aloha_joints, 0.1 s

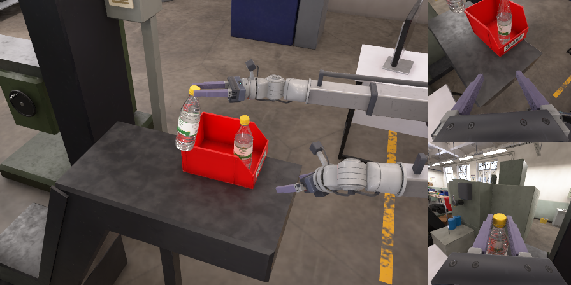R joints 37 145 153 101 -24 80, 839 -648 355, 97 -23 7, -23 -97 0, 31. L joints -31 139 154 38 -63 121, 672 -355 171, 11 -70 -71, -99 -16 0, 76. Torso joints 968. Camera 1179 262 936, -31 -72 -63, -92 40 0
[-0.539, 0.139, 0.154, 0.658, -1.098, 2.104, 0.94, 0.648, 0.145, 0.153, 1.755, -0.423, 1.401, 0.38, 0.968]

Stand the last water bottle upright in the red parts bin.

[-0.540, 0.139, 0.153, 0.658, -1.098, 2.104, 0.94, 0.716, 0.138, 0.145, 1.735, -0.525, 1.426, 0.00, 0.968]
